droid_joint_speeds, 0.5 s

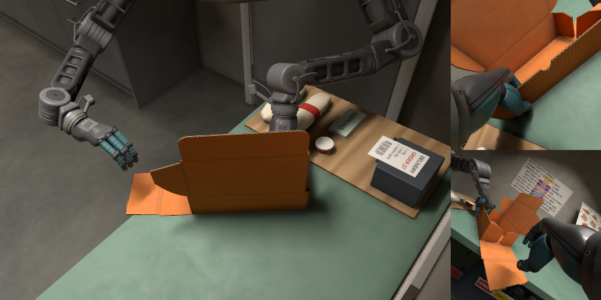R joints -9 45 12 99 112 -58 -72, 496 -348 919, 37 46 -81, 49 64 59, 40, tips 15 19 124, 21 74 125, 4 74 125, -13 75 122. L joints 38 26 -66 109 18 -81 58, 480 16 837, -5 0 -100, -98 18 5, 0, tips 16 -37 124, 21 -49 125, 5 -48 123, -13 -47 122. Torso joints 355. Base. Camera 1120 -81 1608, -67 -3 -74, 5 100 -8

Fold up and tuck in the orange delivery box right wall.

[0.05, -0.17, -0.02, -0.33, 0.08, -0.13, -0.37, 0.59, 0.000, 0.000, 0.000, 0.000, 0.000, 0.000, 0.000, 0.000, 0.000, 0.000, 0.000, 0.000, 0.00, 0.00, 0.00, 0.00, 0.00, 0.00, 0.00, 1.00, 0.000, 0.000, 0.000, 0.000, 0.000, 0.000, 0.000, 0.000, 0.000, 0.000, 0.000, 0.000, 0.000, 0.000, 0.000, 0.000]
